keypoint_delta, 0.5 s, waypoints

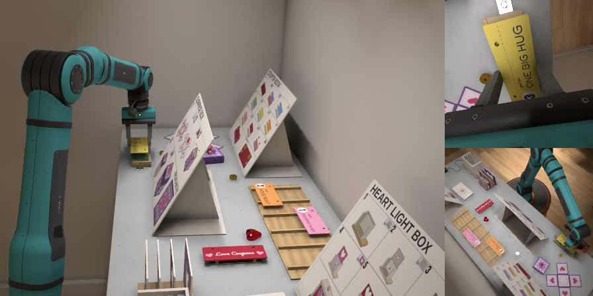R -261 670 1772, 0 100 0, -99 0 -14, 57. Base. Camera 727, 1 36 93, 100 -3 0

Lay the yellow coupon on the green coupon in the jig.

R500508500487500498511500502
